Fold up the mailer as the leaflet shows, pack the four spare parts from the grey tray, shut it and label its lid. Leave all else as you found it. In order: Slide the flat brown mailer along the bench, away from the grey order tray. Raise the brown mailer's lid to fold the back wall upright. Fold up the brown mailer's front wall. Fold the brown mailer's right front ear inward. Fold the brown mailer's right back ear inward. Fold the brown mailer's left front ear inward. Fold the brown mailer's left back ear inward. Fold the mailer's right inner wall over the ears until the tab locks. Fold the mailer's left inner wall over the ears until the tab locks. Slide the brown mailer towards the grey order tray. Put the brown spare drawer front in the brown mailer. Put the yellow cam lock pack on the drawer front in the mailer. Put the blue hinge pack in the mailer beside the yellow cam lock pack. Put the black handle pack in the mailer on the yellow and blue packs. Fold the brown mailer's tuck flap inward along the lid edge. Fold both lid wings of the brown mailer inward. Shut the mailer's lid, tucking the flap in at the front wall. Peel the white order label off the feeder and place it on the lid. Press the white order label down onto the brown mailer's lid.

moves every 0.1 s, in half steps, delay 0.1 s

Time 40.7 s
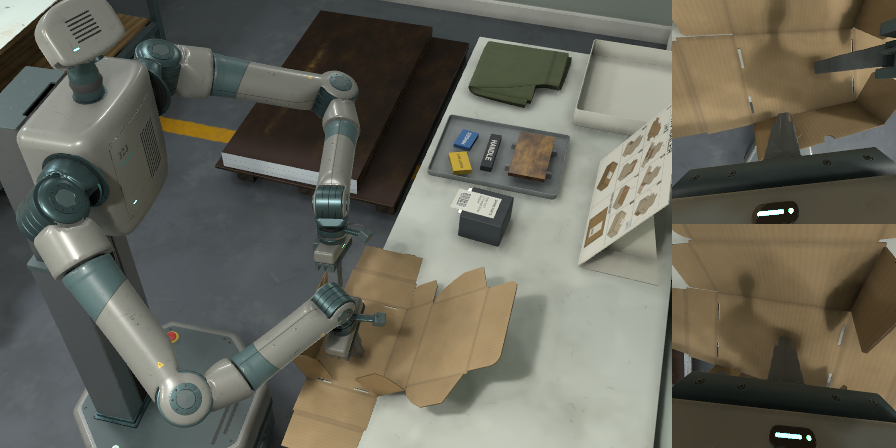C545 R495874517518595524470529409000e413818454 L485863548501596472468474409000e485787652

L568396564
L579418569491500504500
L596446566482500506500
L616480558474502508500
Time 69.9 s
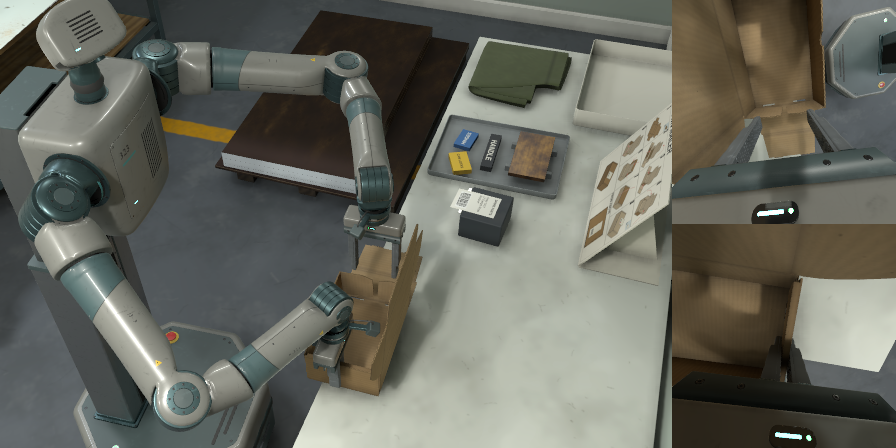C545 R483872497500600500468500405009e414808447 L506847556500600500405500531079e490768639

L501520506500500500495
L501522504
L500520502500500500495
L500520502
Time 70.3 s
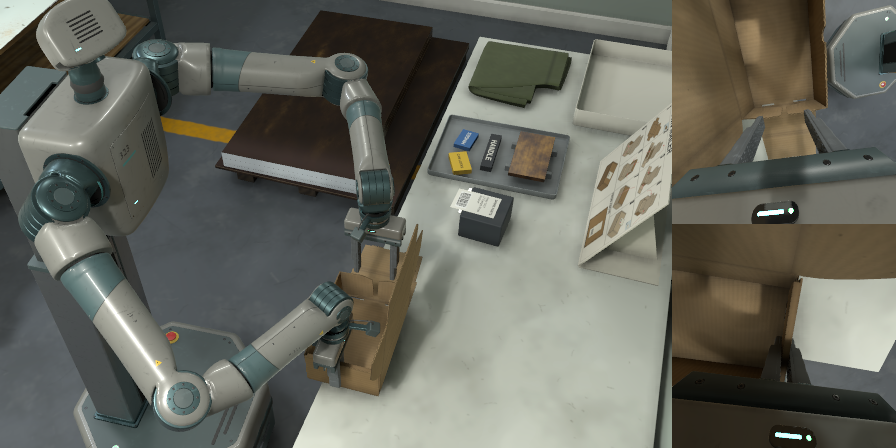C545 R483872497500600500468500405009e414808447 L506850556500600500405500531069e490771639

L498518502500500500495
L498516502e499506494
L498512500500500500495e499504494
L500508500e499504494
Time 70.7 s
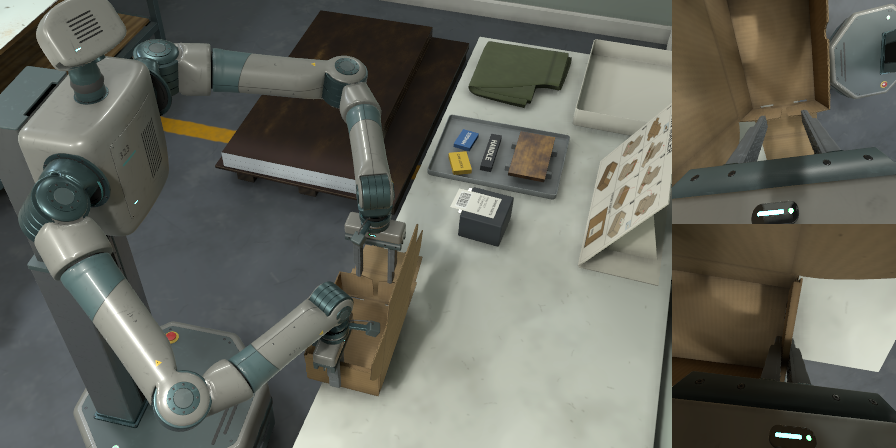C545 R483872497500600500468500405009e414808447 L506853556500600500405500531059e490772639

L500510500500500500495e499508496
L498512502e499510496
L498510502500500500495e499508496
Le501502496
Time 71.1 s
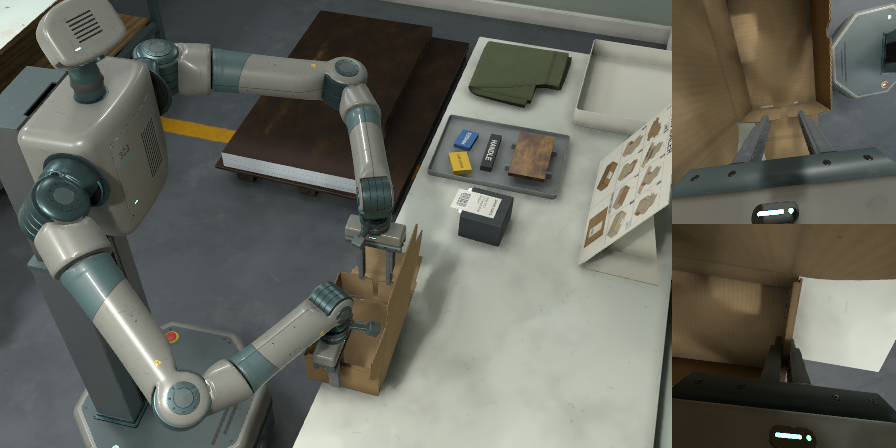C545 R483872497500600500468500405009e414808447 L506855556500600500405500531049e490773638

hold
hold
hold
hold
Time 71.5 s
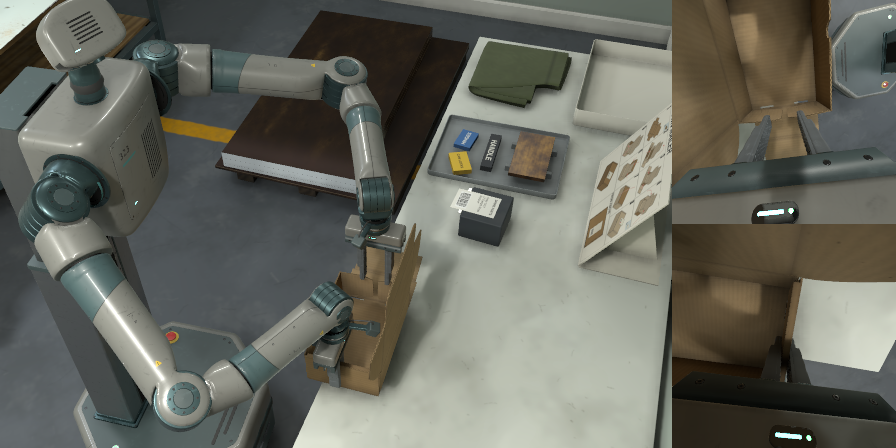C545 R483872497500600500468500405009e414809447 L506855556500600500405500531048e490772638

R496506499500500500505 L498508502500500500495
L498510502
L498512502500500500497
L497514503
R498508500
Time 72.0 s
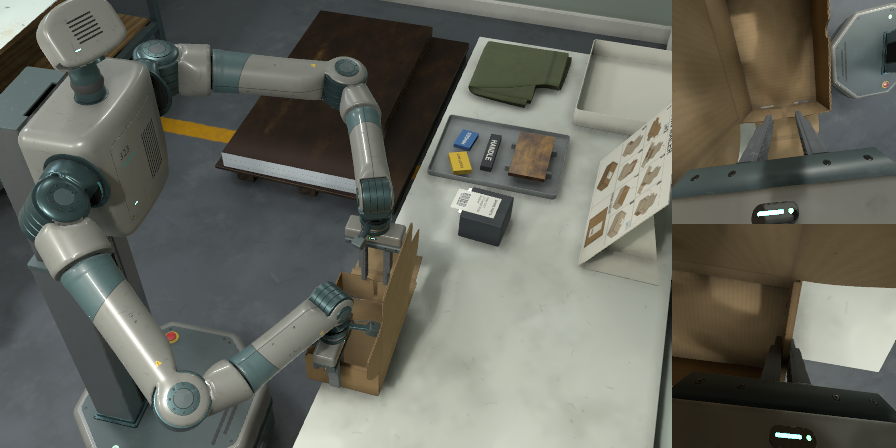C545 R483872497500600500468500405009e414809447 L506855556500600500405500531041e490772638

R498512500
R498514500
R498518500
R496520499
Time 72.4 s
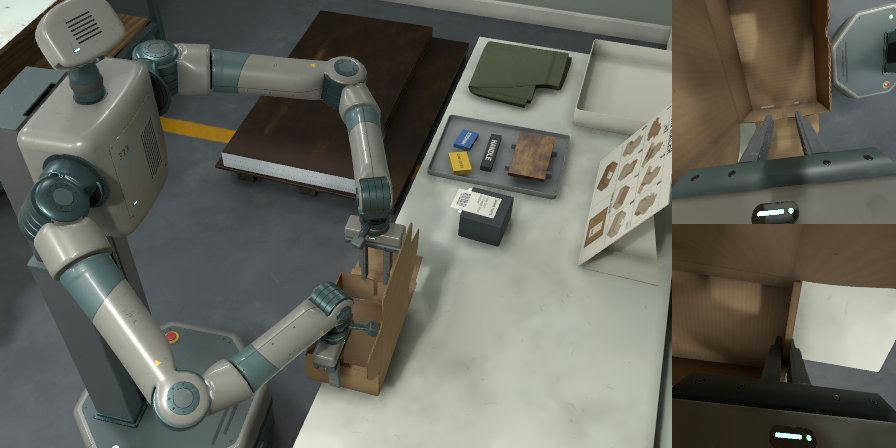C545 R483872497500600500468500405009e414809447 L506855556500600500405500531041e490772638

R496524499
L495510503
hold
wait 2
R496510501
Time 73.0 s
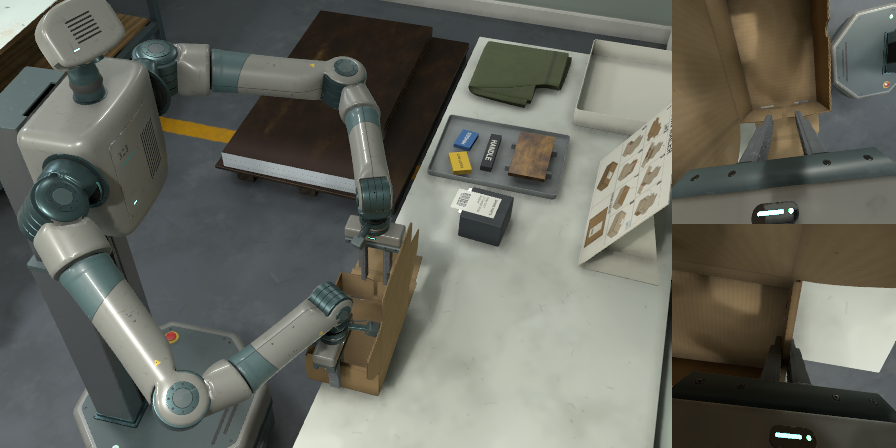C545 R483872497501600500468500405009e414809447 L506855556500600500405500531041e490773638

R495500503
R495498505500500502500
hold
hold
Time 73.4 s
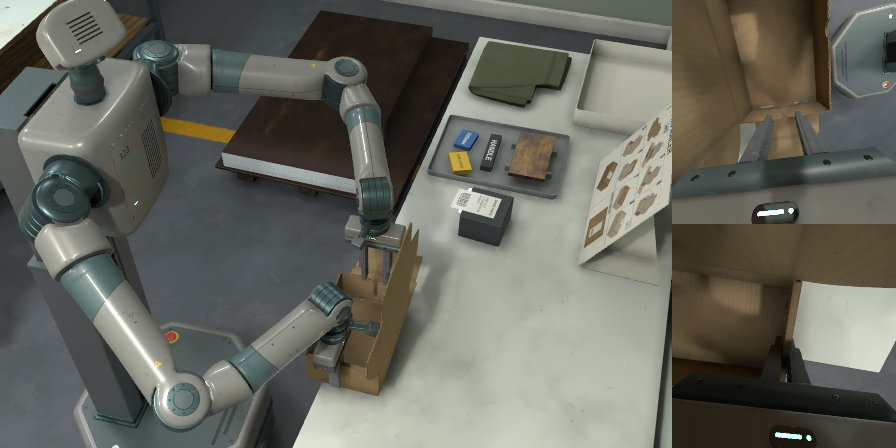C545 R483872497501600500468500405009e414809447 L506855556500600500405500531041e490772639

R495498503 L497510503500500500500
hold
hold
R498498502500500502510
R498498502500500502509
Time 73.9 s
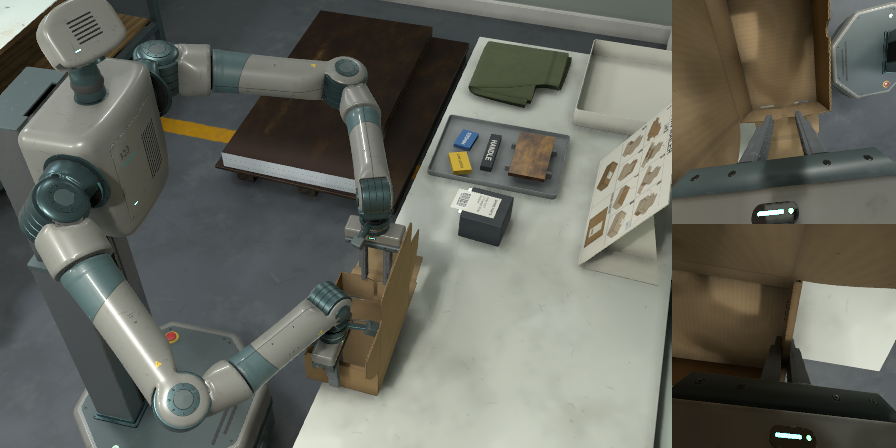C545 R482872497501600500468500405009e414809447 L506855556500600500405500531041e490772639

hold
hold
R500494502
R500482502
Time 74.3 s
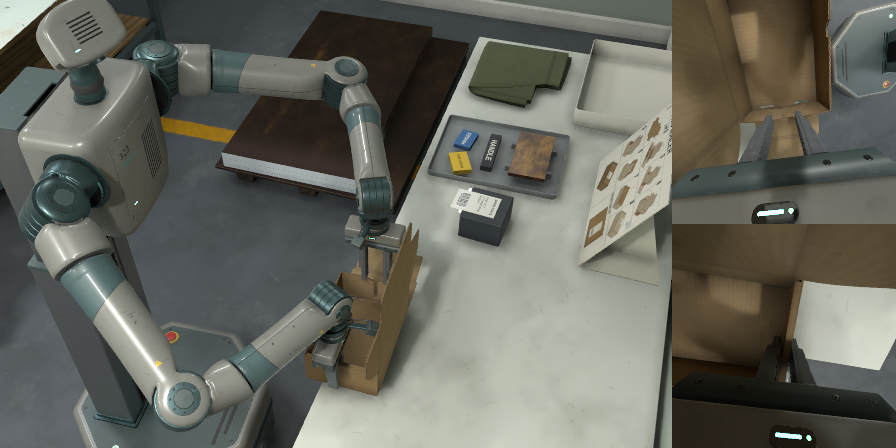C545 R482872497500600500468500405018e414809447 L506855556500600500405500531041e490772639

R500478502
R500482500
hold
hold
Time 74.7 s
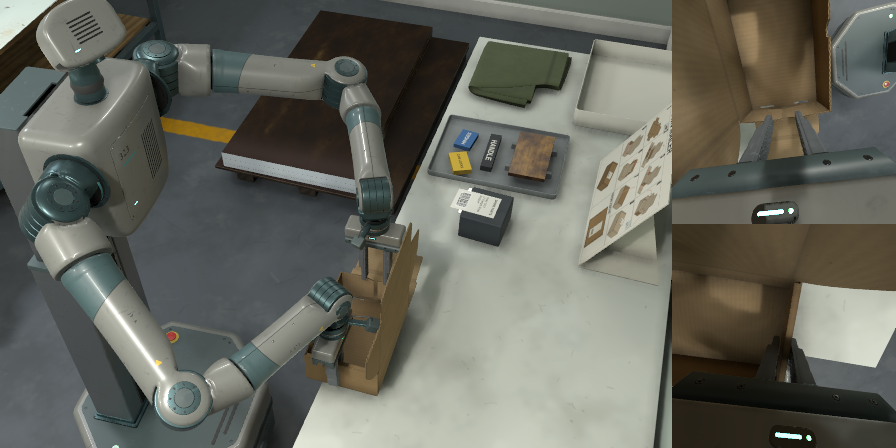C545 R482869497500600500468500405018e415808446 L506855556500600500405500531041e490772639

hold
R500464502
R500428502
R500402502
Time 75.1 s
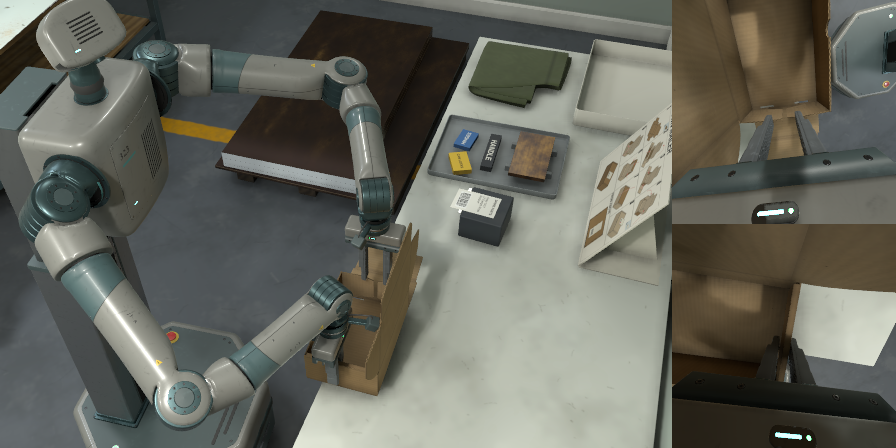C545 R482864497500600500468500405018e416806446 L506855556500600500405500531041e490772639

R498402500e522442484
R495430493e513444478
R495464487e503454476
R494494489
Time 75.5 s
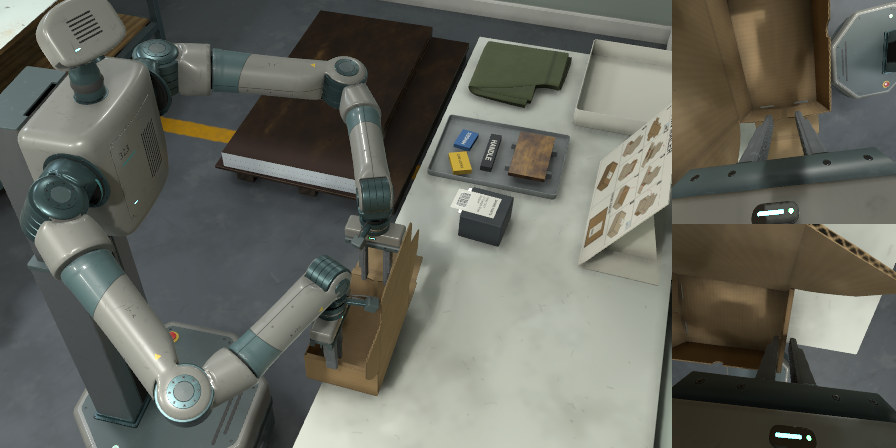C545 R482852496500600499468500405018e418797443 L506855556500600500405500531041e490772638

R495510493
R498518498
R498522500
R500526500
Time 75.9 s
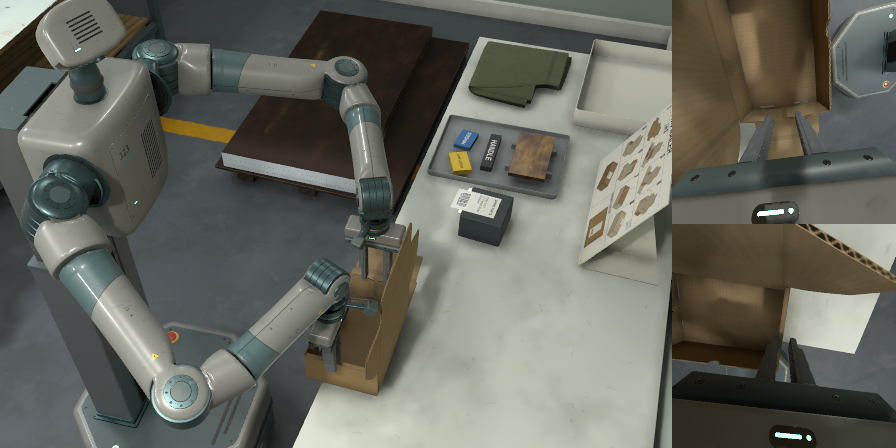C545 R482853495500600500468500405018e417797442 L506855556500600500405500531041e490772638

R500532500
R498534500
hold
L496510501
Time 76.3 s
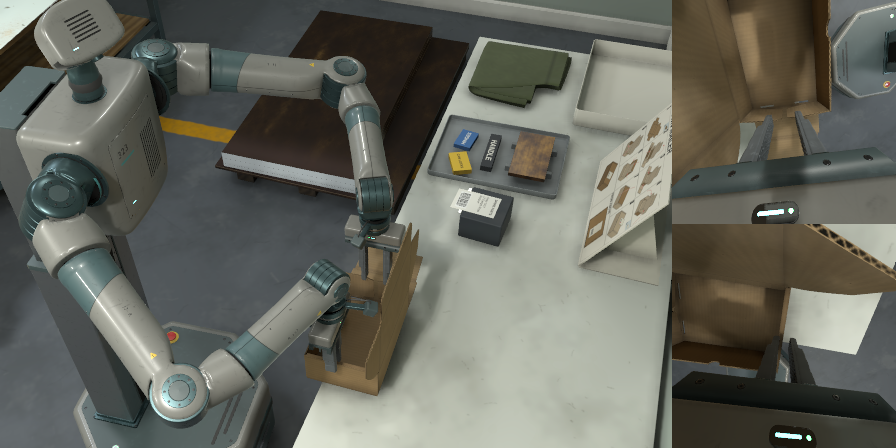C545 R482854496501600501468501405018e417797442 L506855557501600500405501531041e490772638

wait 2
R498508500
R500488502
R501482506
R503488513
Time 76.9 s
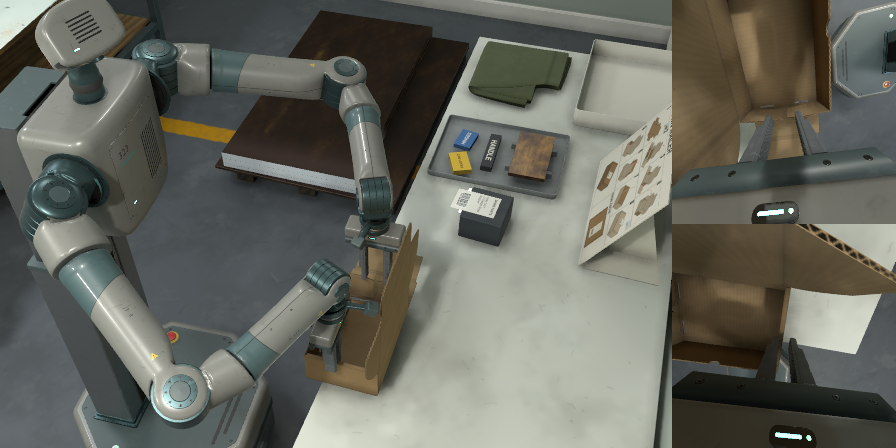C545 R482853496500600500468500405018e418797442 L506855557500600500405500531041e490772639

R501518513
R500554508
R499582504
R498590502
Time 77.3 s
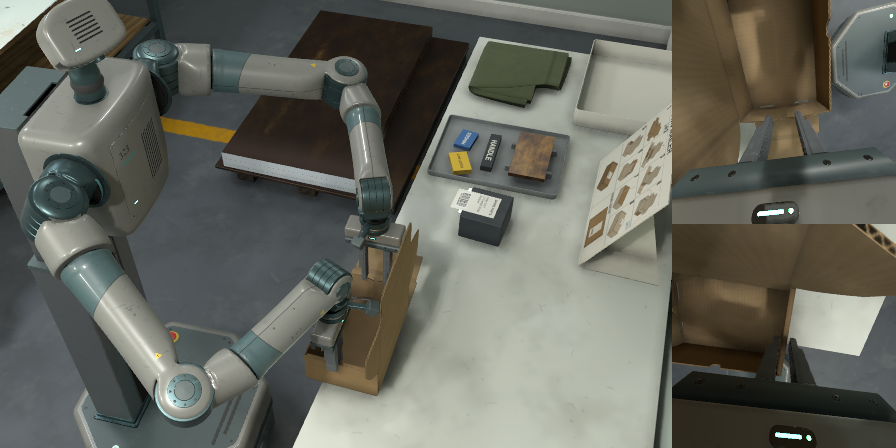C545 R482859497500600500468500405018e417800444 L506855557500600500405500531041e490772639

R498566502
R498536502
hold
hold
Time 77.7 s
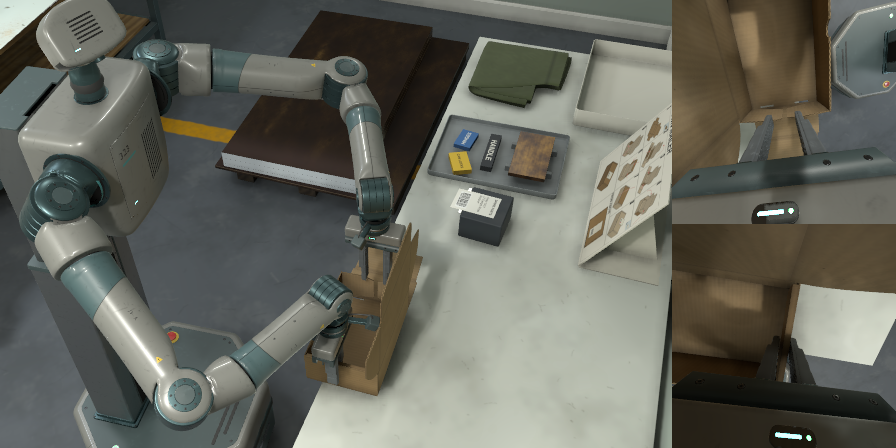C545 R482868497500600500468499405018e416804445 L506855557500600500405500531041e490772639

hold
hold
R500498502500500500495
hold
R500498502500500500496
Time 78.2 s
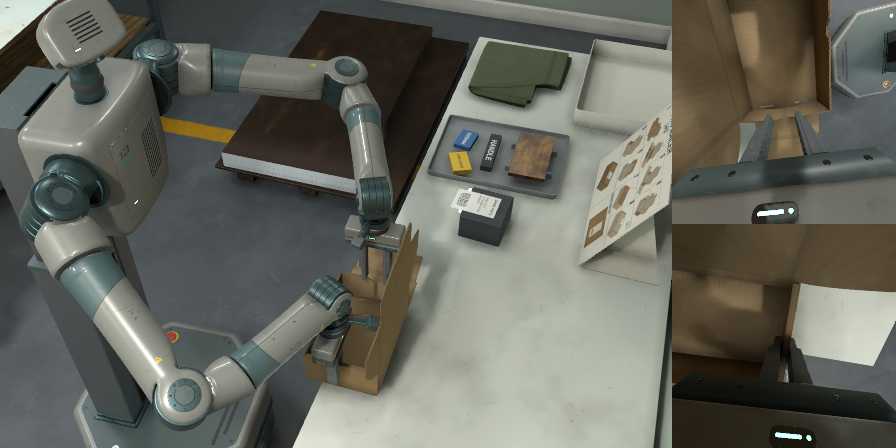C545 R482868497500600500468500405013e416804445 L506855557500600500405500531041e490772639

hold
R500498500500500500497
hold
R500502500
R500508500 L496510501
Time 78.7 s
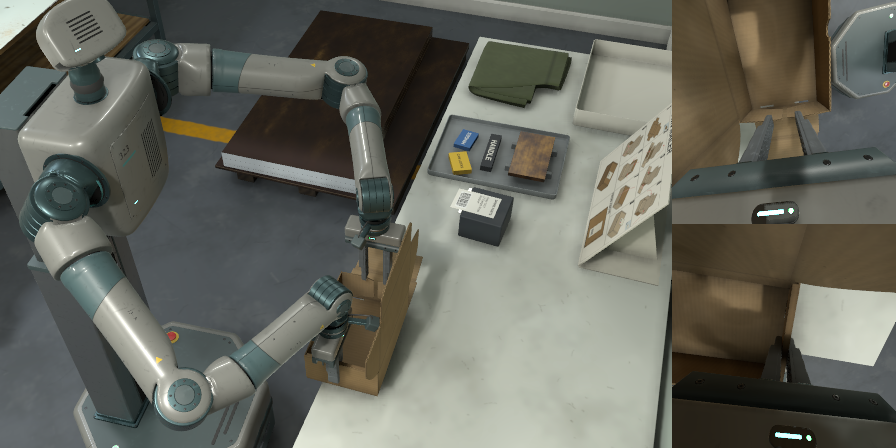C545 R482868497500600500468500405009e416804445 L506855557500600500405500531041e490772639

R498512502
R498518502
R498522502
hold
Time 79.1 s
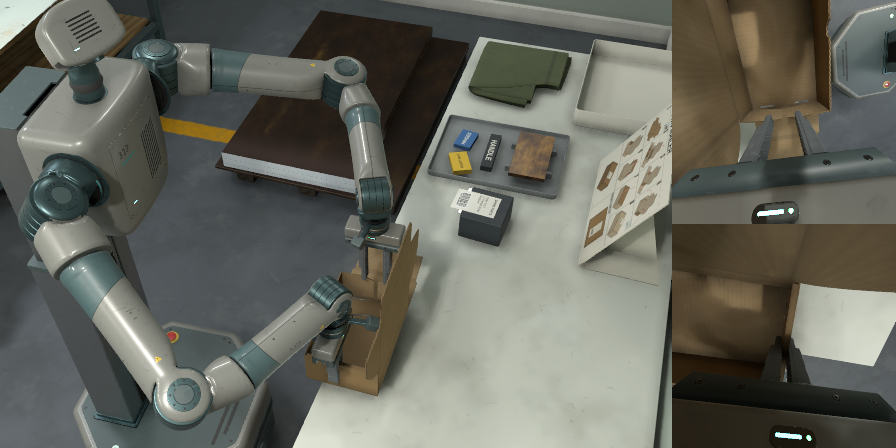C545 R482868497500600500468500405009e416804445 L506855557501600500405501531041e490772638

hold
hold
R498512500 L496480501500500502494
R498504500 L494452509
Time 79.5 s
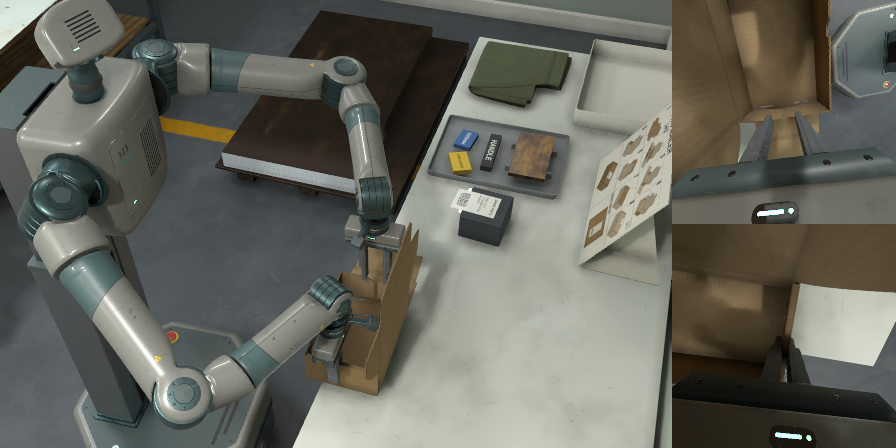C545 R482868497500600500468499405009e416804445 L506855557500600500405500531034e490772638

R498502500 L487434548500500500494
L478440591500496502500
R498502502 L470466608494478511494
L468488597487456524500
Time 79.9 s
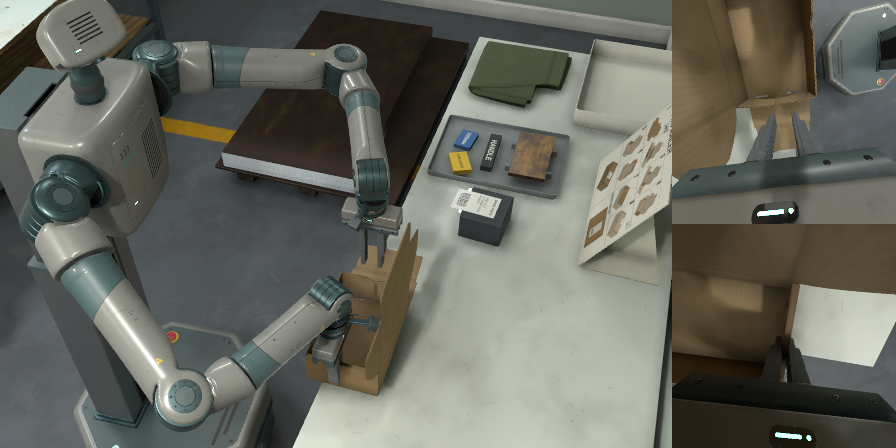C545 R482868497500600500468500405009e416804445 L504846568499600499404499528022e489768652

L479512584484440533494
L494526574482432537500e464534599
L504536575482430537494
L510538574482430537500
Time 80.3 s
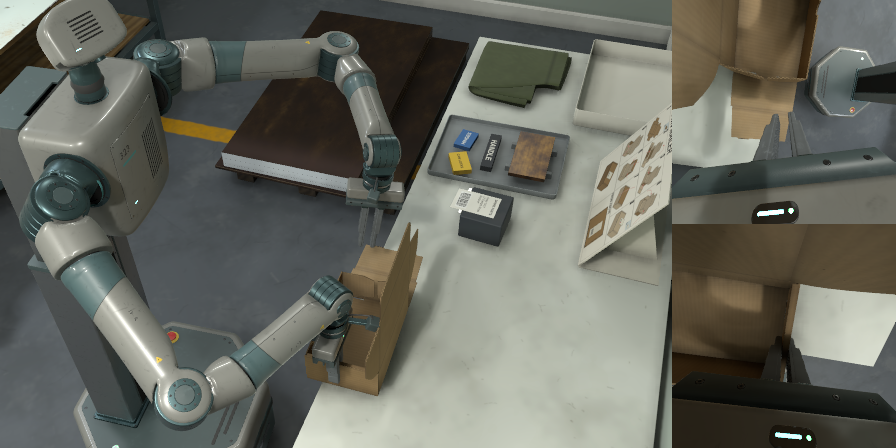C545 R482868497500600500468500405009e416804445 L502849581482597486402481493010e483773670

L512540574482430537497
L515540573482430537500
L515542573482430537497
L515540571482430537500
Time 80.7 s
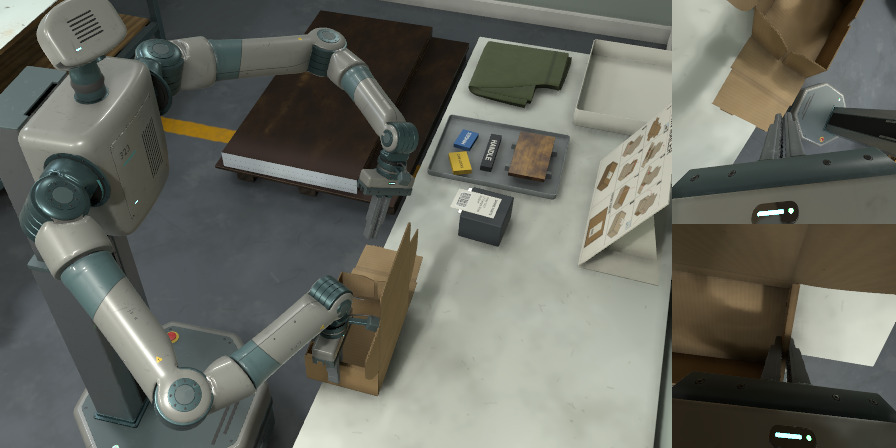C545 R482868497500600500468500405009e416804445 L505856593471589466419458459000e475780684

L513540572482430537500
L513540570482428535500e442530567
L512548564482428535500e444532557
L513556554482432533500e449534546
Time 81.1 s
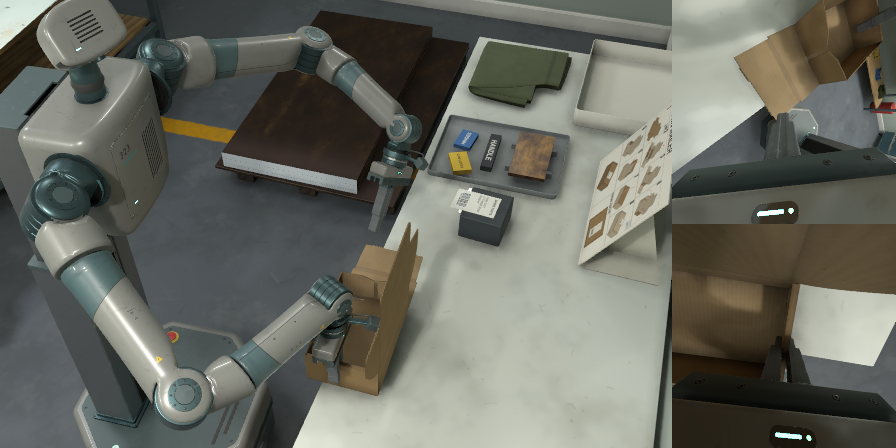C545 R482868497500600500468500405009e416804445 L507863605471578445453438437000e465785696

L508564528486448526500
L504570501490466516500
L499572475
L494568462
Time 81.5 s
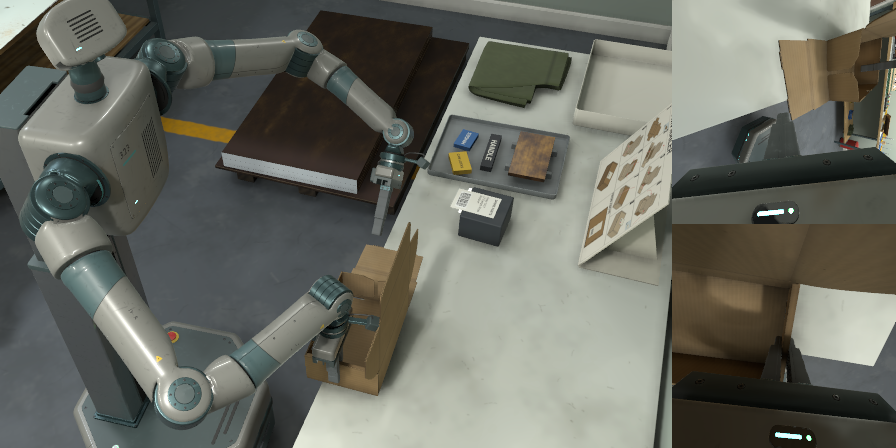C545 R482868497500600500468499405009e416804445 L509875607477571433477429433000e461793698

L491548457
L487522456
L488494469
L492468482500500500500
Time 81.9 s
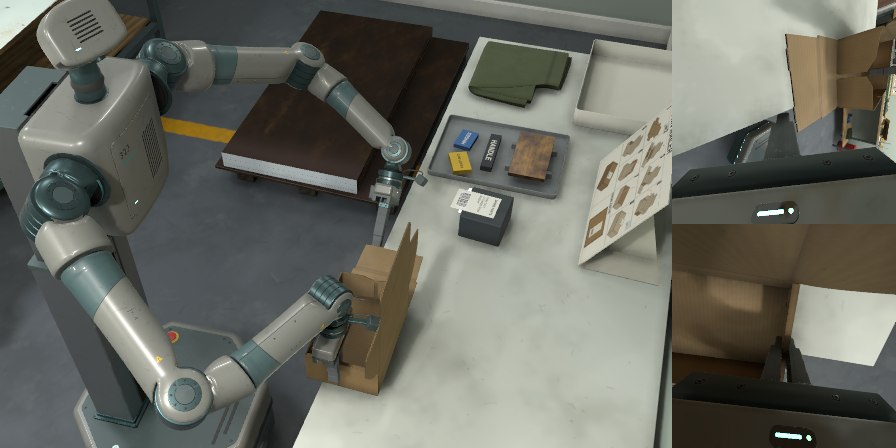C545 R482868497500600500468500405009e416804445 L507881601477571433478429433000e462797694

L497430485e510464510
L495398474
L495380450
L493378429
